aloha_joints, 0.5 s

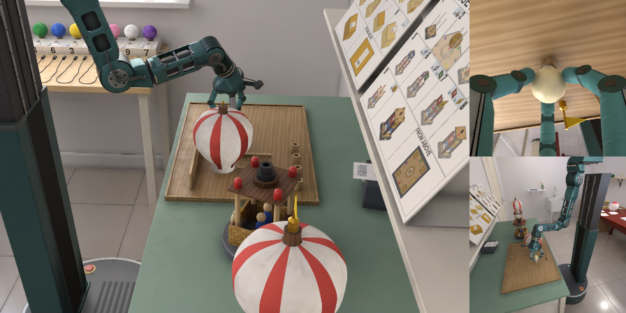R joints -22 9 94 17 -66 154, 452 182 70, 0 0 -100, -69 -72 0, 39, tips 0 -26 152, 24 14 152, -25 14 152. Torso joints 835. Base. Camera 504 -1227 838, -2 84 -54, 100 3 1
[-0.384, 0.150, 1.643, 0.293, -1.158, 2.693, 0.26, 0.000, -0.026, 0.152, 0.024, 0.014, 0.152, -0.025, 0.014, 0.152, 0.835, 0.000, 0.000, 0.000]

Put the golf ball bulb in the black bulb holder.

[-0.340, 0.186, 1.755, 0.308, -1.312, 2.693, 0.16, 0.000, -0.021, 0.151, 0.016, 0.009, 0.149, -0.017, 0.010, 0.149, 0.835, 0.000, 0.000, 0.000]
